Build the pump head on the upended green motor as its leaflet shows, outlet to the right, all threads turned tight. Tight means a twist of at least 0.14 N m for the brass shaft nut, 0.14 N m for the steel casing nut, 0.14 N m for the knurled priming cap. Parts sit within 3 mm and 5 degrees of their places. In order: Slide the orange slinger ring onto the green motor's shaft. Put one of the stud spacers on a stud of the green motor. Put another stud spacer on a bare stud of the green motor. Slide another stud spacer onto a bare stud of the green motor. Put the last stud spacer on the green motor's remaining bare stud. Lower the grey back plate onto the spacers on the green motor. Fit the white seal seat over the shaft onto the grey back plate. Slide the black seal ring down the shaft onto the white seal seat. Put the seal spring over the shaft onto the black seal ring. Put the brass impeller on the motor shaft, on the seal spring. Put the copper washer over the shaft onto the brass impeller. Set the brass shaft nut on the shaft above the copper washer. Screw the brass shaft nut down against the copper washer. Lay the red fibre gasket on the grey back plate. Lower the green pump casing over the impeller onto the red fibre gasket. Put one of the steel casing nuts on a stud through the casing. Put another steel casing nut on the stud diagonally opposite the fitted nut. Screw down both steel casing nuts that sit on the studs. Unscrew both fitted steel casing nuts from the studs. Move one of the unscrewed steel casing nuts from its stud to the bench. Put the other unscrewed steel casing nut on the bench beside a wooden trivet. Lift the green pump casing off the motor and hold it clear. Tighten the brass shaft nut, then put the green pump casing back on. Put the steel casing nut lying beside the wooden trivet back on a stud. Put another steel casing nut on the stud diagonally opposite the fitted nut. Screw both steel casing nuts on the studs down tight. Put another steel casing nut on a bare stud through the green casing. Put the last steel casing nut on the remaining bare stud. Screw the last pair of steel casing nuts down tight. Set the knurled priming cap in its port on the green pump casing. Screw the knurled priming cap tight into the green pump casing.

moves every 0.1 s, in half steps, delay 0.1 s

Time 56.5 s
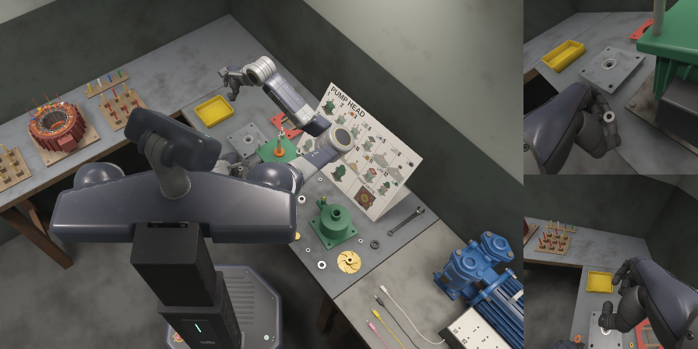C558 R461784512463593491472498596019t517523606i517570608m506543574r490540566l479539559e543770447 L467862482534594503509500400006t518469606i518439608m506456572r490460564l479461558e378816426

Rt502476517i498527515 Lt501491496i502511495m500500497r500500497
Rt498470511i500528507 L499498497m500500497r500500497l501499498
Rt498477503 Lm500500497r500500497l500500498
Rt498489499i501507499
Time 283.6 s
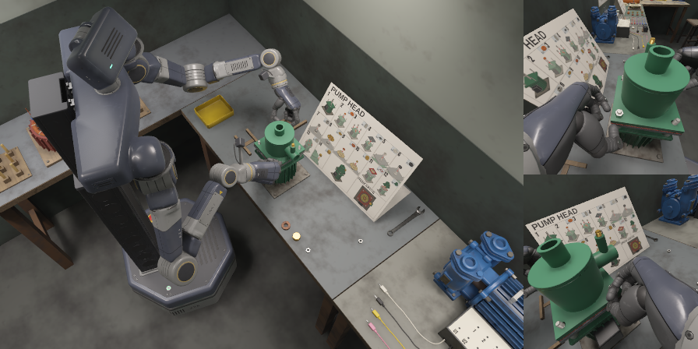C558 R499819465519567572597500474000t514545608i523535597m506546560r490544554l478543549e427810369 L507819502472582450412500548013t517473607i518433608m506456574r490460564l479461559e427803547

Rt504503498i498511509m500500499r499501499
R508504497m500499503r499499502l501499503 L499500502r500500501
R513508494499504502500m500498506r500499504l501498504 L500500506
R516512492499508502500m500498506r500498505l501498505 L501500509
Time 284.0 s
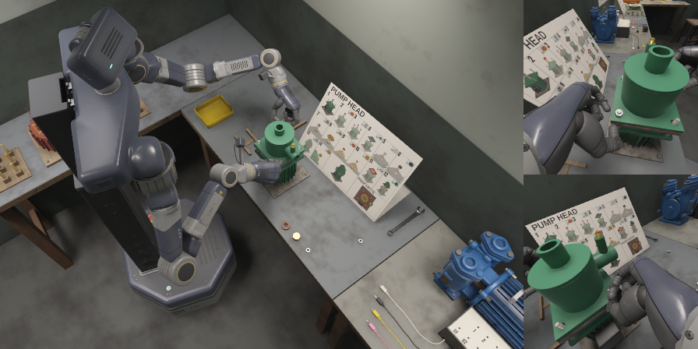C558 R499819465519566572597500474000t513543608i521537596m506546561r490543555l478542550e427810369 L507819503472582450412500548013t517473607i518433608m506456574r490460566l479461559e427803547

R516514492m500499504r500499504 L500500506
Rm500500503l501499502 L501500503
Rm500500502l501499501
R513512494497504501500r500500501
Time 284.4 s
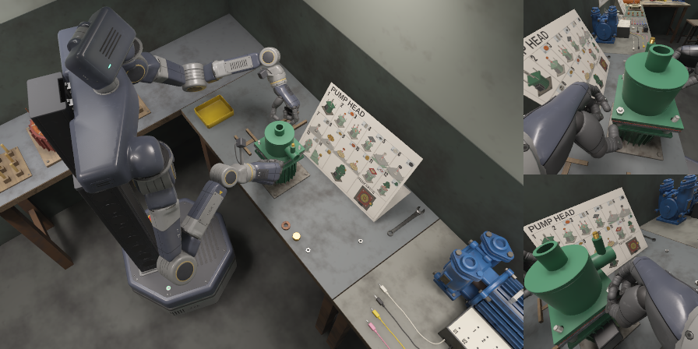C558 R500819464521566572596500472000t514541609i521537596m506544567r490542559l479540554e427810370 L507818504473582450412500548013t517473607i518433608m506456574r490460566l479461559e427803547

Rl500500501
hold
R513512494498504499500
Rm500500501
hold
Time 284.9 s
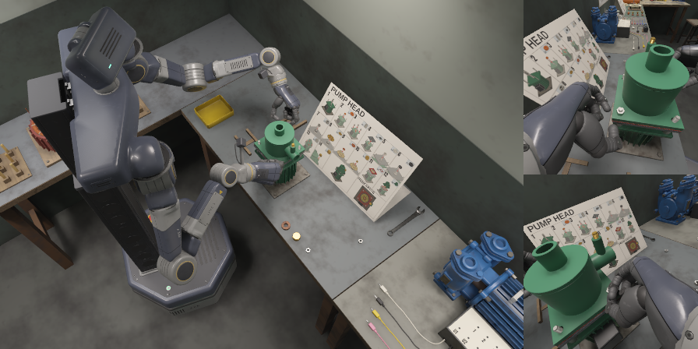C558 R500819464521566572596500472000t514541609i521537596m506544567r490542560l478540555e427811370 L507819504473582450412500548013t517473607i518433608m506456574r490460566l479461559e427803547

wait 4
L504502500
L504504500
R512512496
hold
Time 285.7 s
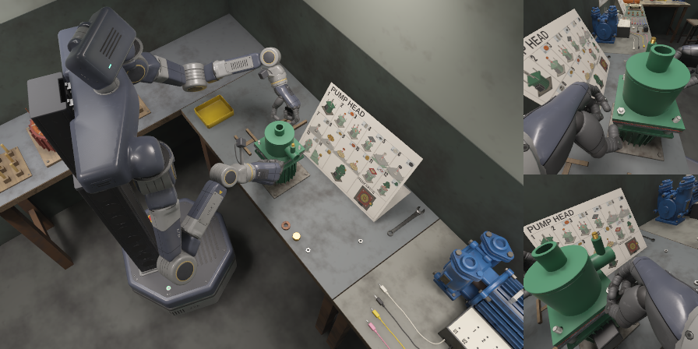C558 R500819464521566572596500471000t514541609i521537596m506544568r490542560l478540555e427811370 L507819504473582450412500548013t517473607i518433608m506456574r490460566l479461559e427803547

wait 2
Ri500509508
Rt503504496i500511508r500499501l501500501
Rt503496498i499518511m500499503r500499503l501499502
Rt502490499i498524511m500500505r500499504l501499504
Rt501490498i498522509m500500505r500499504l500499504
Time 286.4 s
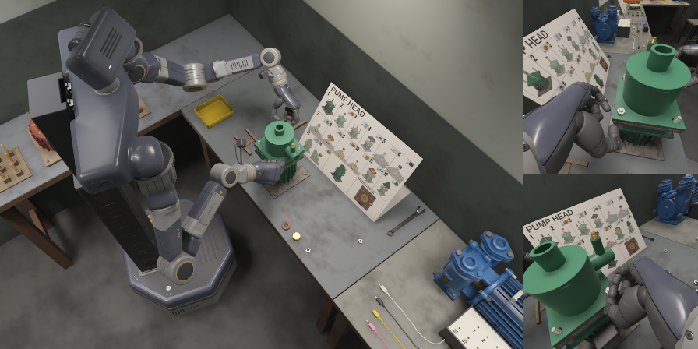C558 R501819463522567571596500471000t517536609i521547600m506543570r490541562l479539556e427811370 L508819504472582450412500548013t517473607i518433608m506456574r490460566l479461559e427803547

Ri498518507r500500502l500500502
Rt499495499i497509503r500500501l500500501
Ri499501500r500500501
hold
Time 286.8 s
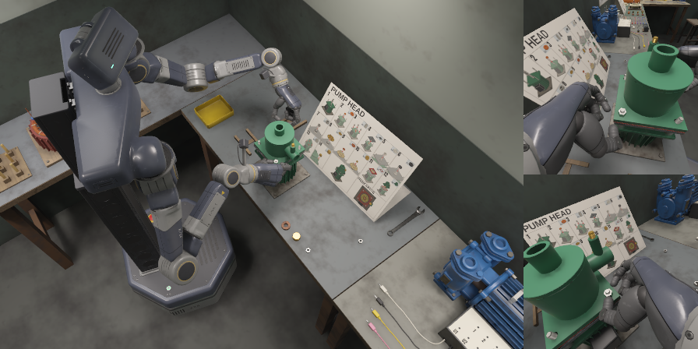C558 R502820464522567571596500471011t518530606i518567608m506544574r490540565l479539559e427811370 L508819504472582450412500548013t517473607i518433608m506456574r490460566l479461559e427803547

Rt499499500i500498499
Rt499503500i500496499m500500498r500500498l500500498
Ri500496499m500500497r500500497
Rm500500497l501501498
Rt499502500m500500498r500501498l501501498
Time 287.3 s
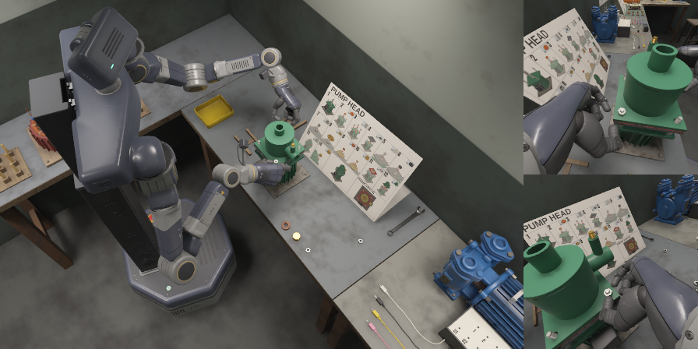C558 R502820463522567571596500471009t518531605i518565607m506544571r490540563l479539558e427811370 L508819504472582450412500548013t517473607i518433608m506456574r490460566l479461559e427803547

Rm500500498r500501498
R499502502500492500500i500496499m500500498l500500498
R500502500500478500500t499502499m500500498r500500498
R500502500500468500500m500500498r500501498l500501498
R501502503500466500500t499501500i500498500m500500498r500501498
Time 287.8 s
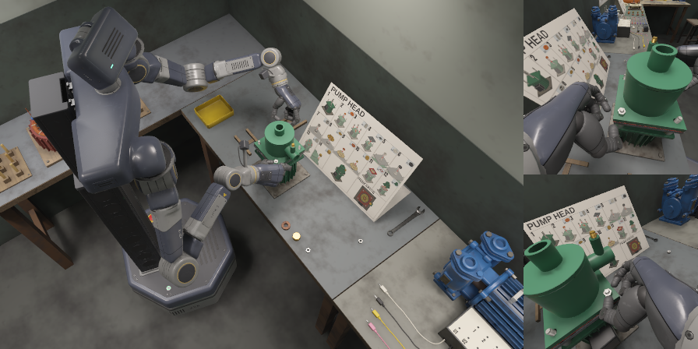C558 R502820463516567573598500478008t519532606i518565607m506544569r490541561l479540555e429808366 L508819504472582450412500548013t517473607i518433608m506456574r490460566l479461559e427803547

R500502504500466500500t499500500
R498502504500468500500t499499501i500500501
R499502502500468500500m500500501r500499501l500499501
R499502502500466500500t499498500m500500502r500499502l500499502
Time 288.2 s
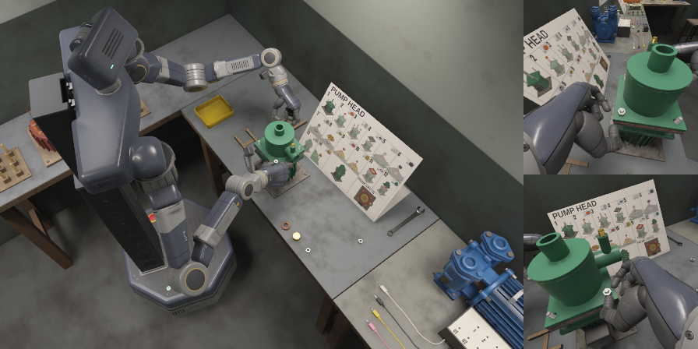C558 R501820463498567574600500503006t518532605i518563606m506544567r490542560l479541554e440792355 L508819504472582450412500548013t517473607i518433608m506456574r490460566l479461559e427803547

R501504503500466500500t499498500m500500503r500499502
R500504504499466502500m500500503r500500502l501500502
R501502503498476499500r500500502
R501500507498490499500t500504499i500498500
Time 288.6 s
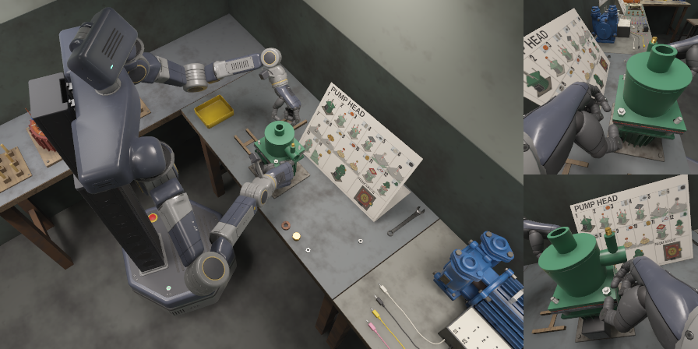C558 R501820462479567572596500527008t518530605i518562606m506544570r490541562l479540556e457764350 L508819503472582450412500548013t517473607i518433608m506456574r490460566l479461559e427803547

Rt501509497i501495499r499500500
Rt501509497i501495499m500500499r500500499l500500499
Rt502510497i501495499r500500498
R501500509t501510496i500496499m500500498l500500499
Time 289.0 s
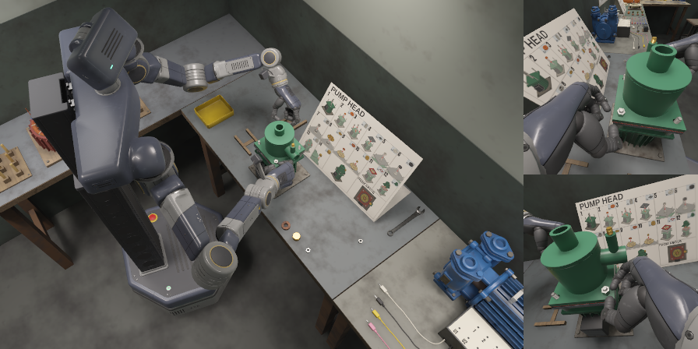C558 R501820462477567571595500531004t517532606i519557605m506544570r490541563l479540557e461757351 L508819503472582450412500548013t517473607i518433608m506456574r490460566l479461559e427803547

Rt501510495l500500499
R500502511500502500500t501511495i500497498
R497502512500514500500i501496498m500500499r500501499e453596489
R497502512500528500500t501511494e418652495
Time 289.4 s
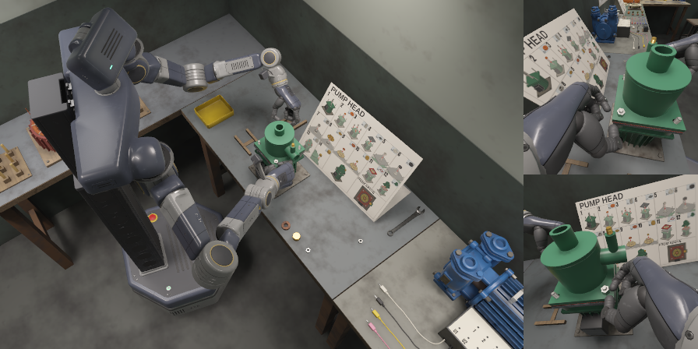C558 R501821462478567571596501529001t518534606i519556604m507544569r490541561l478540555e457764350 L508819503472582450412500548013t517473607i518433608m506456574r490460566l479461559e427803547

R497500512500536500500l500500499e406664518
R499500513499538497500t501509496i500497500e414648541
R504498512499530497500t501506498i499501502
R504498510500520500500t501502500i499504503l501500500
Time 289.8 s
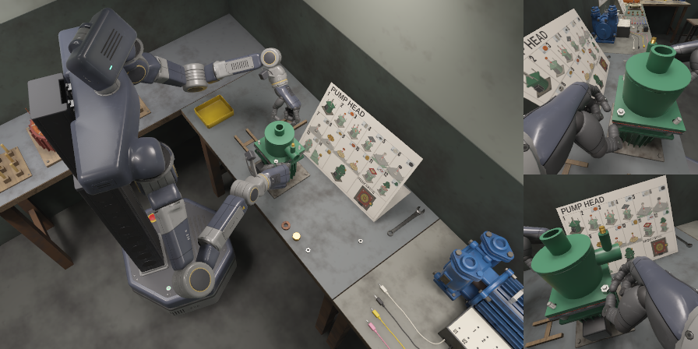C558 R500821462497567574600500504000t516536604i520553603m507544568r490542561l478540555e439792354 L508819503472582450412500548013t517473607i518433608m506456574r490460566l479461559e427803547

R504500510500516500500t502499501i499507504m500500501r500499501l501500501
R504500510500514500500m500500502
R504500512500514500500i499505502m500500502r500499502l500500502
R504500512501514498500m500500502
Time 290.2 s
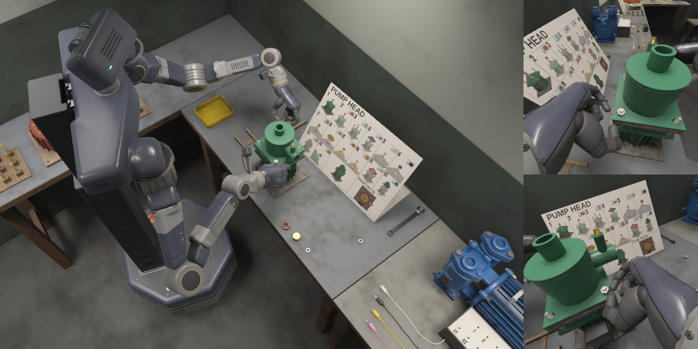C558 R501820462504567574600501494001t516535604i519558606m507544569r490541561l479540555e435798358 L508819503472582450412500548013t517473607i518433608m506456574r490460566l479461559e427803547

R504502510501514498500
R504502510500514500500
R500502504497516501500t500503500i500497500
R501502503498516499500
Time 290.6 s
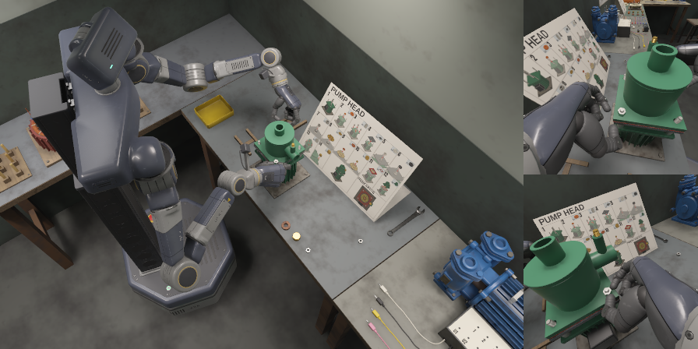C558 R501820463512567573599500483002t517535604i518560606m507543571r490540563l479540557e429806365 L508819504472582450412500548013t517473607i518433608m506456574r490460566l479461559e427803547

R501502503500514500500t501504499i501496499
R501502503500514500500m500500499
R503502503500510500500t502505499i501496498r500501499l500500499
R503502503t501506499
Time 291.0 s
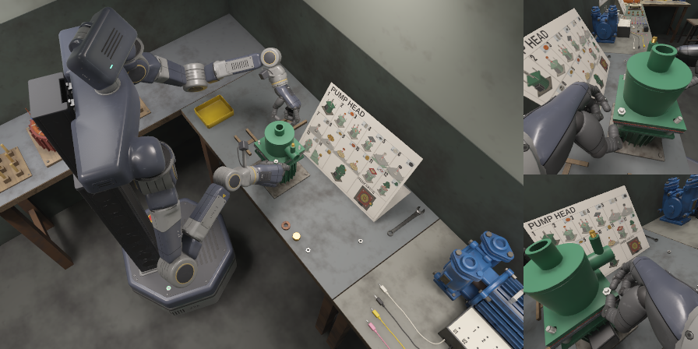C558 R501820463519567572597500475001t517535604i519558607m507543570r490540563l479540557e427810368 L508819504472582450412500548013t517473607i518433608m506456574r490460566l479461559e427803547

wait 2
Rt501503499i500498499
Rt500501500i500499500
Rt500498500i500501500
Rt500497501i500503500
Rt500495501i500505500
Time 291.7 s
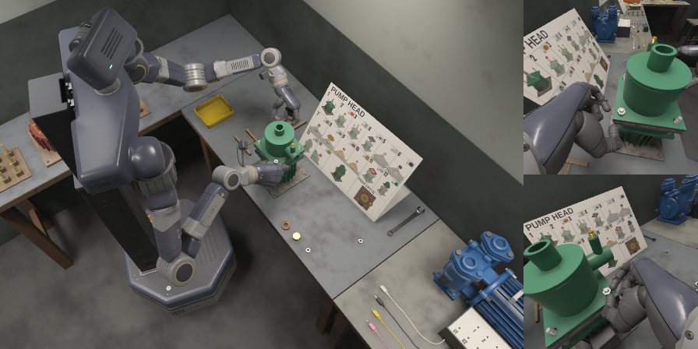C558 R501820463520567572596500473001t517535604i519558607m507543570r490541562l478540556e426810369 L508819504472582450412500548013t517473607i518433608m506456574r490460566l479461559e427803547

hold
hold
Rt500497501
Rt499497501
hold
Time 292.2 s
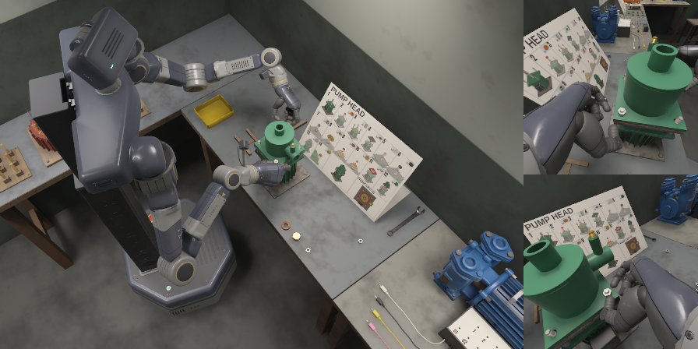C558 R502820463520567572596500473007t517531604i519563606m507543570r490541562l478540556e426810369 L508819504472582450412500548013t517473607i518433608m506456574r490460566l479461559e427803547

R499500502500494500500t499498501
R499502502500480500500i499500500
R501502503498468499500
R502502501498462499500t499499501
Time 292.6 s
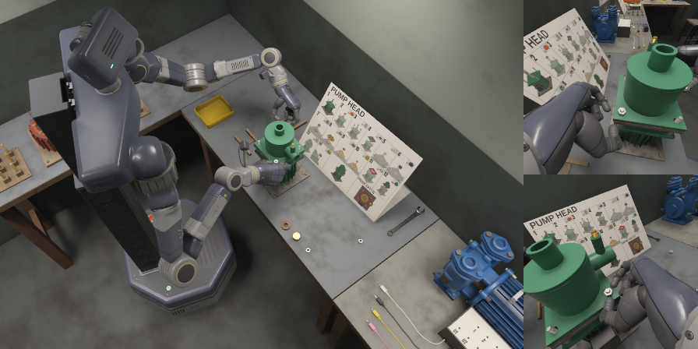C558 R501820464515567573598500480009t517529604i519563606m507543570r490541562l478540556e428808366 L508819504472582450412500548013t517473607i518433608m506456574r490460566l479461559e427803547

R501502503500462500500t499499503i499502502m500500505r500499504l500499504
R501502503500462500500t500500501i500500501m500500504
R503502503500470500500t500503500i500498501m500500501r500500501l501500501
R503502503500486500500t500504499i500497500m500500497r500500497l501501497
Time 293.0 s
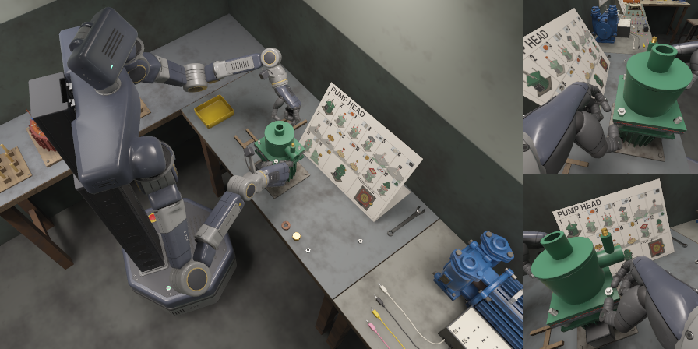C558 R501820464494567574600500508009t518529606i518563606m507543573r490540565l478539559e442790354 L508819504472582450412500548013t517473607i518433608m506456574r490460566l479461559e427803547

Rt500503500i500499501
Ri500502501m500500497r500500497l500500498
Rt500506498i501495499m500500497r499500497l500500498
Rt501515493i502486493r499501498
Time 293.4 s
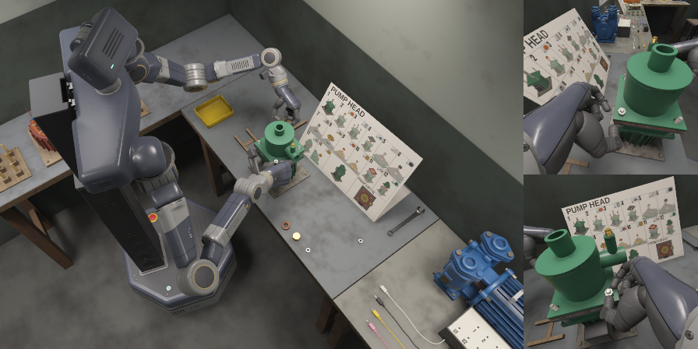C558 R501820464489567573599500515005t518533605i519561606m507543569r491541561l479540556e446784352 L508819504472582450412500548013t517473607i518433608m506456574r490460566l479461559e427803547

Rt502522487i504480487m500500497r500501498l500501498
Rt503523486i505480487m500500497r500501498l500501498
Rt503525484i505478485m500500497r500501497l500501498
Rm500501498l500501498
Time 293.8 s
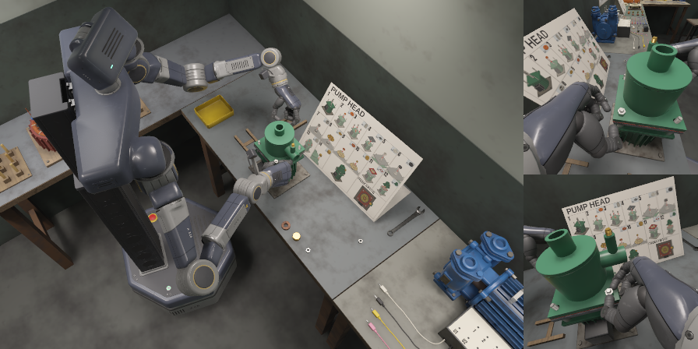C558 R501820464489567574599500515002t518534606i518558606m507543566r490542559l478541553e446784352 L508819504472582450412500548013t517473607i518433608m506456574r490460566l479461559e427803547

Rm500501498r500501498l500501498
hold
hold
R498504504499506502500
R498504504500514500500
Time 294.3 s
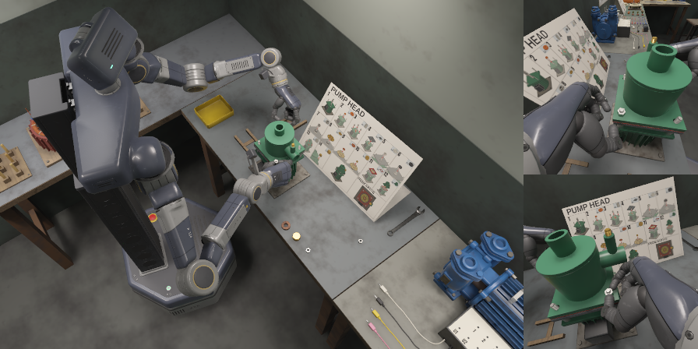C558 R501820464489567574599500514002t518535606i519558607m507544563r490542556l478542551e445785352 L508819504472582450412500548013t517473607i518433608m506456574r490460566l479461559e427803547

R498504504500518500500
R498504504498518499500
R498504504497518501500
R498504504499518502500
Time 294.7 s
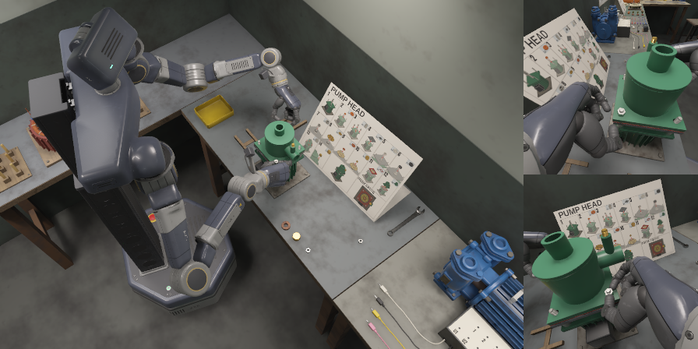C558 R501820464497567574600499504002t518535606i519559607m507544563r490542556l478542551e439794355 L508819504472582450412500548013t517473607i518433608m506456574r490460566l479461559e427803547

R500504504499518502500
R500504504499520502500
R500504504500520500500
R500504504500518500500
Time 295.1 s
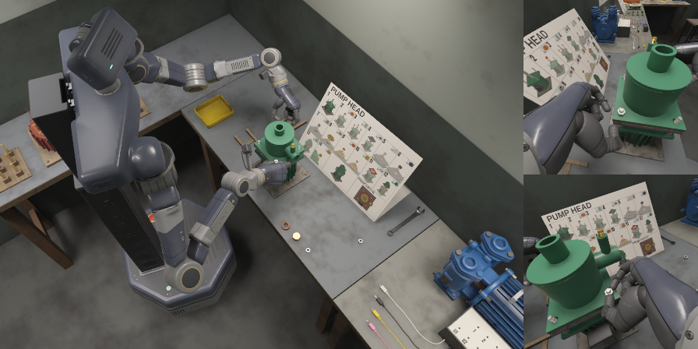C558 R501820464508567574599500490002t518535606i519559607m507544563r490542556l478542551e431805363 L508819504472582450412500548013t517473607i518433608m506456574r490460566l479461559e427803547

R500504504499518502500
R500504504499518502500
R503504503499512502500
R503504503
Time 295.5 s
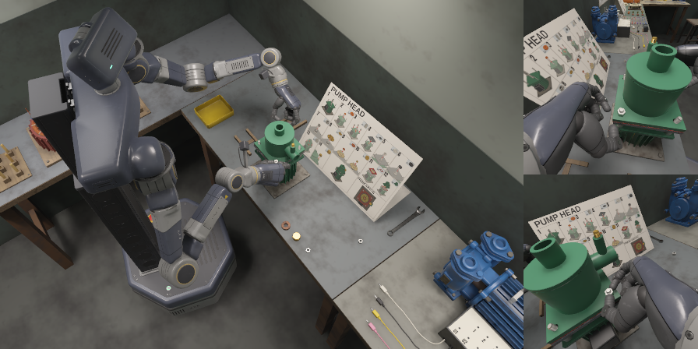C558 R501820464516567573598499479002t518535606i519559607m507544563r490542556l478542551e428809368 L508819504472582450412500548013t517473607i518433608m506456574r490460566l479461559e427803547

hold
hold
R503504503499510502500e501510513
R500504504499518502500e499516523
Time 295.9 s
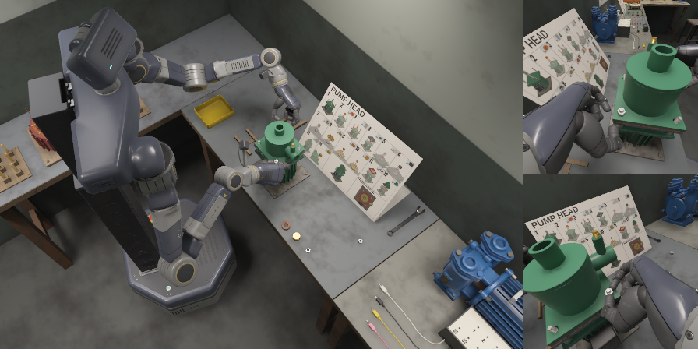C558 R501820464517567572597500477002t518535606i519558607m507544563r490542556l478542551e427810369 L508819504472582450412500548013t517473607i518433608m506456574r490460566l479461559e427803547

R500504504500520500500e498518527
R502504505500520500500e499520528
R502504505499522502500e502520531
R503504503499522502500i505477482m500501499
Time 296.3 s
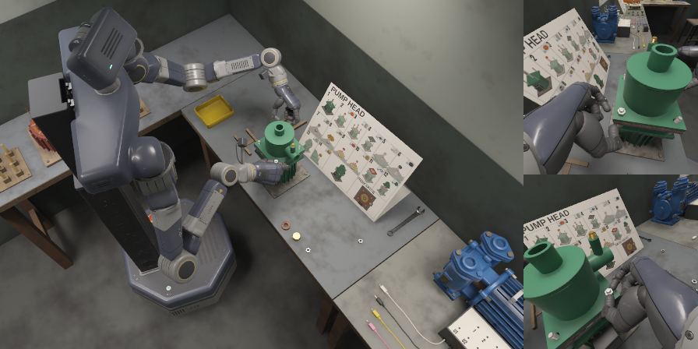C558 R501820464526567570594499466002t518535606i519559607m507544563r490542556l478542551e427812372 L508819504472582450412500548013t517473607i518433608m506456574r490460566l479461559e427803547

R503504503499520502500e504518532
R503504503500522500500
R503504503500522500500
R503504503501520503500
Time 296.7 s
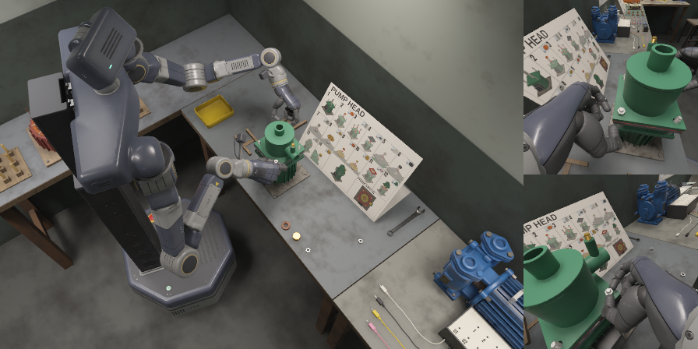C558 R501820464535567565588499453003t517535606i519559608m507545562r490542556l478542551e427815378 L508819504472582450412500548013t517473607i518433608m506456574r490460566l479461559e427803547

R505504504501514503500
hold
hold
R506504502500506500500
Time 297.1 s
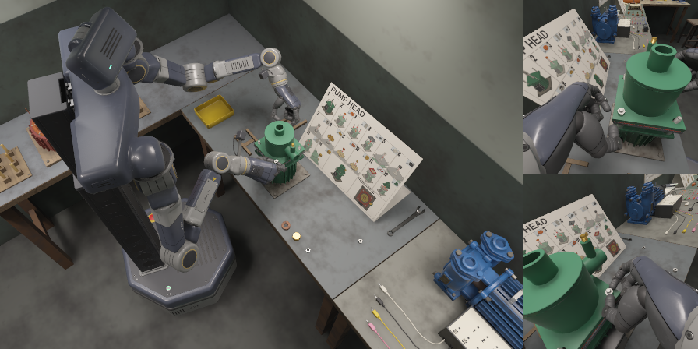C558 R501820464540567562584500446003t517535606i519559608m507545562r490542556l478542551e426818382 L508819504472582450412500548013t517473607i518433608m506456574r490460566l479461559e427803547

R503504503500510500500
R503504503499512502500
R505504504499512502500
R506504502500514500500
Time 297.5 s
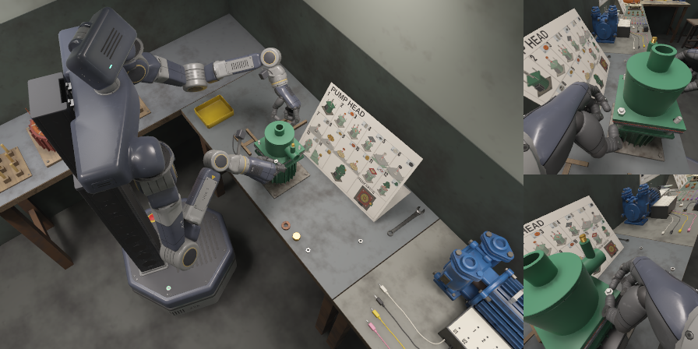C558 R501820464544567560581500441003t517535605i519559608m507545562r490542556l478542551e425819386 L508819504472582450412500548013t517473607i518433608m506456574r490460566l479461559e427803547

R506504502500514500500
R506504502499512502500
R506504502501512503500t505524485i505476480
R506504502502512501500
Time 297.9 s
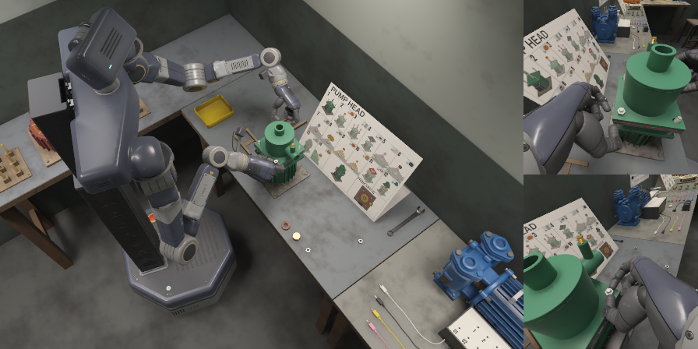C558 R501820464548567557577499436003t516535605i519559608m507545562r490542556l478542551e424821389 L508819504472582450412500548013t517473607i518433608m506456574r490460566l479461559e427803547

R506504502500514500500
R506504502500514500500
R506504502499512502500
R506504502499512502500
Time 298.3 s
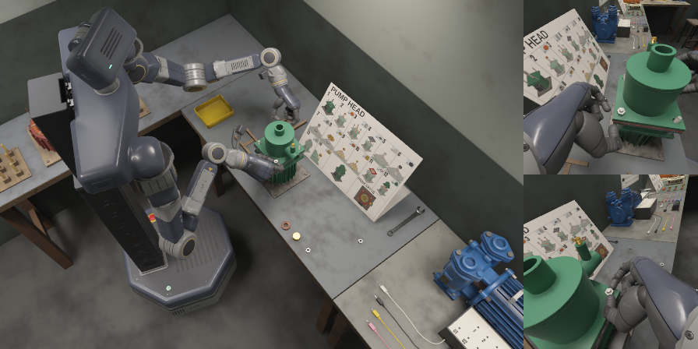C558 R501820464552567553572499430003t516535605i519559608m507545562r490542556l478542551e423822394 L508819504472582450412500548013t517473607i518433608m506456574r490460566l479461559e427803547

R506506500500512500500
R506506500502510501500
hold
Rt507523486i506476479
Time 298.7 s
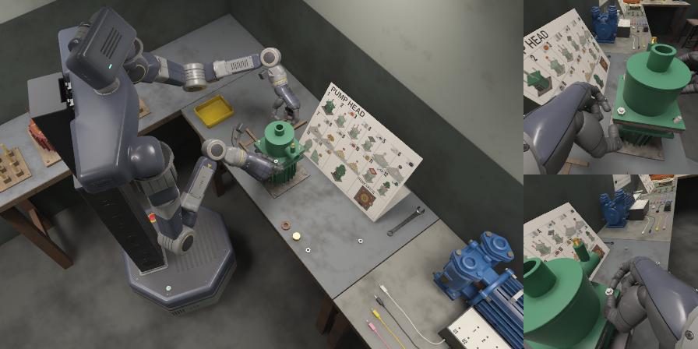C558 R501820464555567550567500426003t516535605i519559609m507545562r490542556l478542551e421823398 L507819504472582450412500548013t517473607i518433608m506456574r490460566l479461559e427803547

hold
R506504500499500502500 L501500498500502500500t500499500i500501500
R508504501499486502500 L501500492500516500500t500496499i500503499m500500499r500499499
R508504501500472500500 L500498485500530500500t500499500i500501500m500501500r500499500
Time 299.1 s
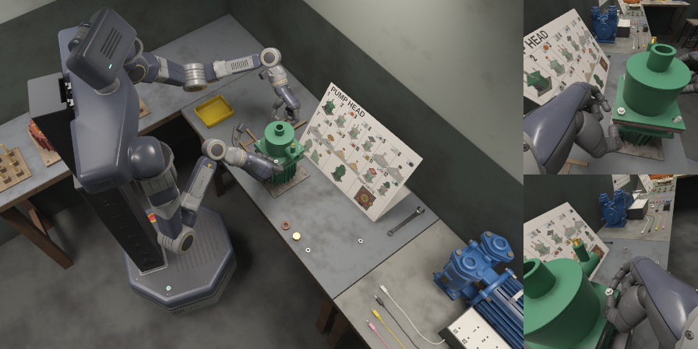C558 R501820464554567551569499427003t516535605i518559608m507545562r490542556l478542551e422822395 L507819504471582450413500549013t517473607i518434608m506456574r490460566l479461559e429801547

R508504501502464501500 L500498478500536500500t500497499i500504499m500500499r500500499l500500499
R508504501502462501500 L498498478500538500500t500501500i499500500m500500501r500500501l501500500
R507502503502462501500i506478482 L497498481500538500500t500501500i500499500
R506502502499462502500 L496500483498536499500l500500501
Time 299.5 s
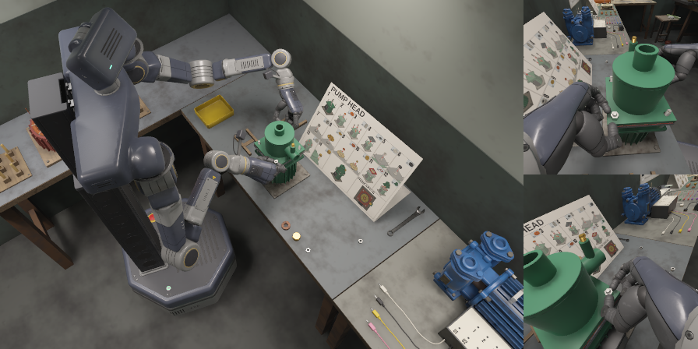C558 R502820463540567562584499446003t519534606i519558606m507545562r490542556l478542551e427817381 L507819500461582458427500569009t517470606i518436607m507456574r490460565l479461559e436796545

R505502504499462502500 L497508490498522499500
R505500504500462500500t502525484i505479485 L499516497t500496500i500504500
R504500506502468501500 L497512503t500495500i500505500
R502500505500474500500 L497506503i500505500
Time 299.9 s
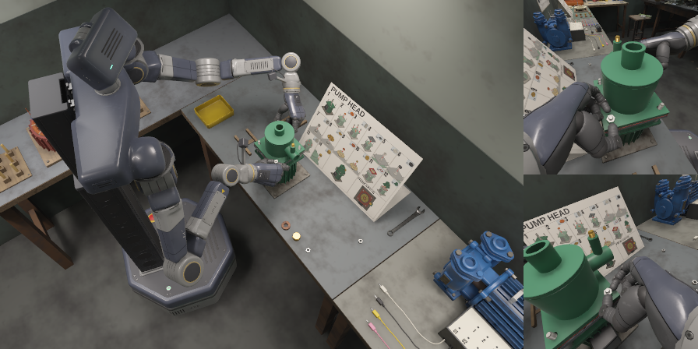C558 R502821463520567571596500472003t521533607i519557605m507545562r490543556l478542551e432807366 L507820497454582465440500580010t517471606i518436608m506456575r490460566l479461560e441792543

R501500507500476500500 L498504504i501505500
R501500507500476500500t501526482i505480486 Li501504500
R501500507500476500500 Lt499500500i500500501
R499500508500476500500 Lt500493496i501508496m500500498r500500498l500500498
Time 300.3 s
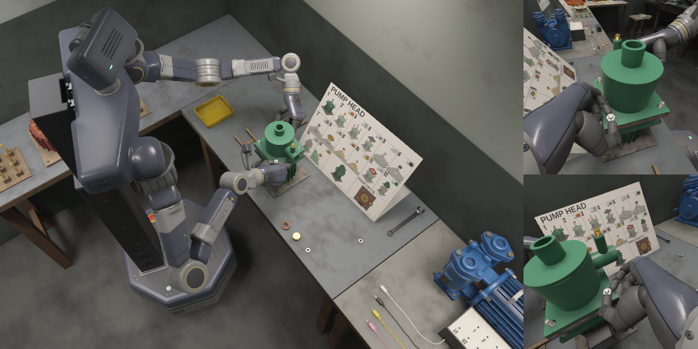C558 R502821463505567574600500493003t522533608i519556605m507545562r490543556l478542551e440794356 L507820498454582465440501580003t518467606i519442608m507456575r490460566l479461560e441792543

R499500508500476500500 Lt501483490i503516489m500500497r500500497
R499500508500476500500t499527480i504481487 Lt503476484i505522483m500500497r500500497l501500497
R499500508500476500500 Lm500500497r500500497
R497498507500476500500 Lt503475484i505524483m500500497r500500497l501499497
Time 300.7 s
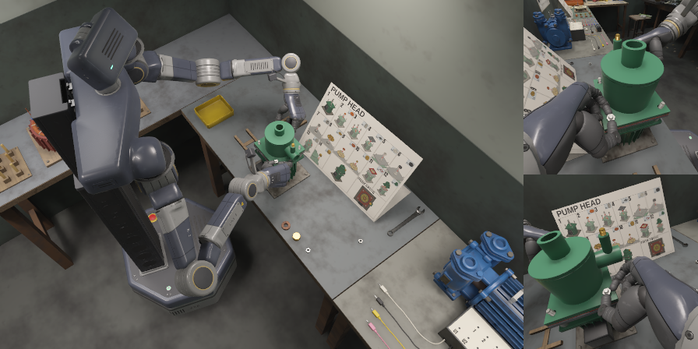C558 R502821463493567574600500510003t523533608i519556604m507545562r490543556l478542551e449780351 L507821498454582465440501580002t518466606i519442607m507456571r490460563l479461557e441792543

Ri504482489 Lm500500497r500500497
R496498509499494497500 L497504501502500501500t503475483i505524482m500500497r500500497l500500498
Rt498527478 Lm500500497r500500497l500500498
hold
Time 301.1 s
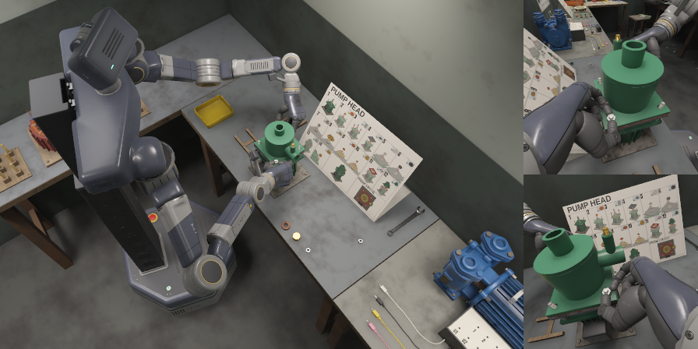C558 R502821463487567573598500518003t523533609i519556604m507545562r490543556l478542551e452774350 L507820498454582465440500580001t518466606i519442608m507456568r490460560l479460555e441792543

R494498509500500500500t499523485i503486493 L497504503500498500500m500500497r500499498l500499498
R494498509500510500500t499508496i501495498 L497504503500490500500
R494498509498522499500t500499500i500501500 L497504503499480502500
R494500509498528499500t501498500i500502500 L497504503499476502500i505524481m500499498r499499499l500499499
